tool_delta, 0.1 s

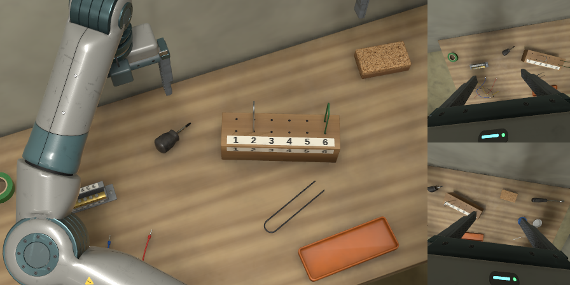R 289 1044 755, 0 100 0, 95 0 32, 128. L -180 1060 572, 0 100 0, 95 0 32, 128. Camera 1381, -3 91 42, 100 3 0

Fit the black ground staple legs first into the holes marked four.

R500500476500500500500 L500500475
